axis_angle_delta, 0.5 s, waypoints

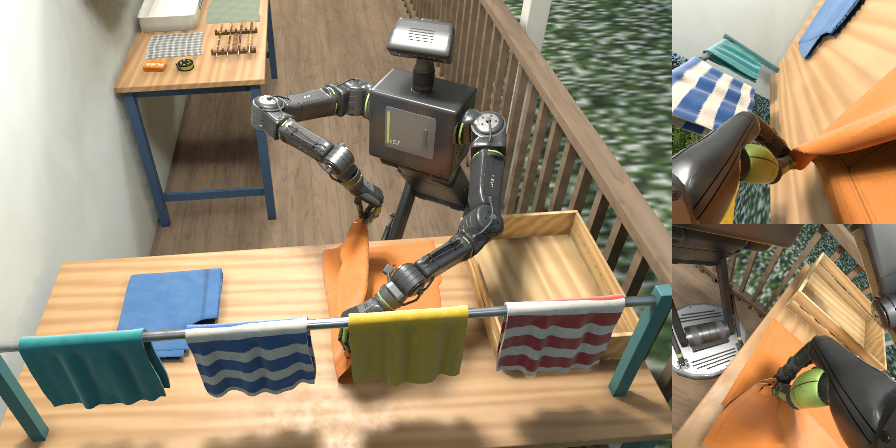R 353 -17 975, 9 -14 -99, -56 81 -17, 0, tips 16 39 125, 22 52 126, 8 51 125, -12 47 122, -28 49 109. L 737 151 911, 38 2 -93, -58 78 -22, 0, tips 19 -43 124, 18 -57 125, 7 -49 126, -12 -47 121, -27 -49 109. Base. Camera 1532 606 2119, -64 -39 -66, -50 87 -3

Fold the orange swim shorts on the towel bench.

right position: 0.0 -0.1 0.0; thumb: 0.4 4.1 -2.3; index: -0.3 -2.4 -1.2; middle: -0.3 -1.1 -0.6; ring: 0.0 0.0 0.0; little: 0.0 0.0 0.0
left position: 1.3 -1.8 -0.1; rotation: 0.15 -0.72 0.68 0.1; thumb: 0.2 -3.7 -2.2; index: 0.2 2.1 -0.9; middle: -0.2 1.2 -0.7; ring: 0.0 0.0 0.1; little: 0.0 0.0 0.0
base: -1.3 1.8 -0.1
